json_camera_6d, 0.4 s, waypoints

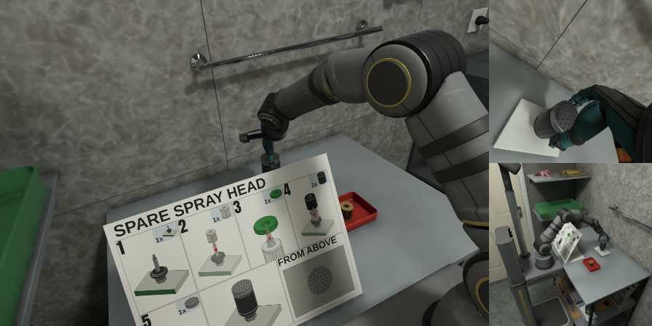R 74 -14 817, 12 83 54, -2 -54 84, 63, tips 13 1 104, 18 77 105, 4 77 106. Base. Camera 575, -10 -83 -55
{"arm": {"position": [0.074, -0.014, 0.817], "rotation": [-0.993, 0.108, 0.045, -0.021, -0.543, 0.840], "gripper": 0.063, "thumb": [0.013, 0.001, 0.104], "index": [0.018, 0.077, 0.105], "middle": [0.004, 0.077, 0.106]}, "base": [0.000, 0.000, 0.000]}

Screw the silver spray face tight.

{"arm": {"position": [0.075, -0.015, 0.817], "rotation": [-0.578, 0.504, -0.641, -0.808, -0.241, 0.538], "gripper": 0.064, "thumb": [0.013, 0.001, 0.104], "index": [0.018, 0.078, 0.105], "middle": [0.003, 0.077, 0.106]}, "base": [0.000, 0.000, 0.000]}
